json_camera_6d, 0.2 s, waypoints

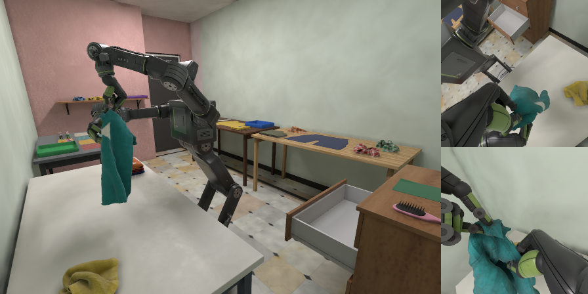R -456 -39 882, 75 63 -20, -44 25 -86, 0, tips 15 36 125, 22 51 126, 2 50 126, -13 47 121, -28 49 110. L -440 -141 852, -36 93 -3, -78 -32 -55, 0, tips 16 -37 124, 17 -52 126, 6 -45 62, -10 -43 56, -22 -42 51. Base. Camera 1370, -2 -96 -27
{"right": {"position": [-0.456, -0.039, 0.882], "rotation": [0.491, -0.738, -0.463, -0.441, 0.248, -0.863], "gripper": 0.000, "thumb": [0.015, 0.036, 0.125], "index": [0.022, 0.051, 0.126], "middle": [0.002, 0.050, 0.126], "ring": [-0.013, 0.047, 0.121], "little": [-0.028, 0.049, 0.110]}, "left": {"position": [-0.440, -0.141, 0.852], "rotation": [0.517, 0.177, -0.838, -0.775, -0.319, -0.545], "gripper": 0.000, "thumb": [0.016, -0.037, 0.124], "index": [0.017, -0.052, 0.126], "middle": [0.006, -0.045, 0.062], "ring": [-0.010, -0.043, 0.056], "little": [-0.022, -0.042, 0.051]}, "base": [0.000, 0.000, 0.000]}

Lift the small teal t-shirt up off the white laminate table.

{"right": {"position": [-0.456, -0.039, 0.881], "rotation": [0.491, -0.738, -0.463, -0.441, 0.248, -0.863], "gripper": 0.000, "thumb": [0.020, 0.078, 0.102], "index": [0.018, 0.026, 0.114], "middle": [0.005, 0.038, 0.119], "ring": [-0.013, 0.047, 0.121], "little": [-0.028, 0.049, 0.110]}, "left": {"position": [-0.440, -0.143, 0.851], "rotation": [0.516, 0.176, -0.838, -0.775, -0.319, -0.545], "gripper": 0.000, "thumb": [0.020, -0.072, 0.106], "index": [0.025, -0.017, 0.104], "middle": [0.006, -0.045, 0.063], "ring": [-0.010, -0.043, 0.055], "little": [-0.022, -0.042, 0.051]}, "base": [0.000, 0.000, 0.000]}
